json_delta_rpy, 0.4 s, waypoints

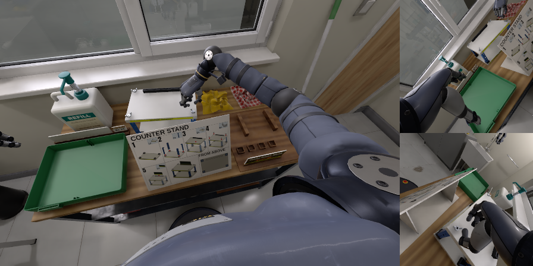R 582 -154 243, 0 -1 -100, -11 99 -1, 10, tips 18 29 107, 18 65 107, 6 43 74, -10 40 66, -21 39 60. L 422 410 397, 0 0 -100, -86 50 0, 96, tips 15 12 123, 21 -104 125, 4 -106 125, -13 -107 121, -28 -104 102. Base. Head -20 57. Camera 117 -24 750, 51 -19 -84, -34 -94 0

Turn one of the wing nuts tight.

{"right": {"position": {"x": -0.6, "y": 0.1, "z": 22.2}, "grip": 0.11, "thumb": {"thumb_x": -0.3, "thumb_y": -0.5, "thumb_z": -0.2}, "index": {"index_x": 0.6, "index_y": -0.7, "index_z": -0.1}, "middle": {"middle_x": 0.0, "middle_y": 0.1, "middle_z": 0.3}, "ring": {"ring_x": 0.0, "ring_y": 0.1, "ring_z": 0.0}, "little": {"little_x": 0.2, "little_y": 0.0, "little_z": 0.1}}, "left": {"position": {"x": -1.0, "y": -0.2, "z": 22.6}, "grip": 0.99, "thumb": {"thumb_x": 0.0, "thumb_y": 0.1, "thumb_z": 0.0}, "index": {"index_x": 0.0, "index_y": -1.6, "index_z": -0.2}, "middle": {"middle_x": 0.1, "middle_y": 0.9, "middle_z": -0.2}, "ring": {"ring_x": 0.1, "ring_y": 0.6, "ring_z": 0.7}, "little": {"little_x": 0.0, "little_y": -0.1, "little_z": 0.0}}, "head": {"pan": 0.1, "tilt": 0.0}}
